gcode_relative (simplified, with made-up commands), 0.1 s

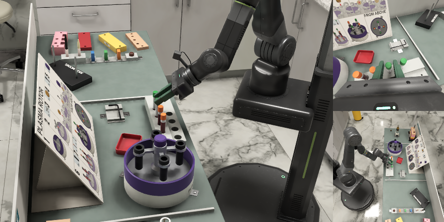R 378 407 112, 72 24 -65, 32 -95 0, 26. Base. Camera -34 1623 932, 25 -79 -56, -95 -32 4

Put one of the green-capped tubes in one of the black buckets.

G91 G1 X0.0 Y0.0 Z0.0 A0.0 B0.0 C0.0 S13.3
